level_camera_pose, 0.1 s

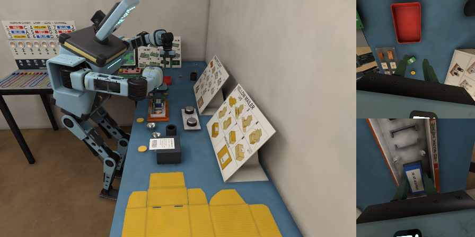R -126 663 1218, 0 100 -1, -100 0 -6, 37. L -72 533 1545, 1 100 0, 98 -1 -21, 38. Base. Camera 700, 0 55 84, 100 -1 0
R468666555500600499400500494037 L482633636501600500598499479038 B500500500

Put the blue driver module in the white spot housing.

R468667555500600499400500494027
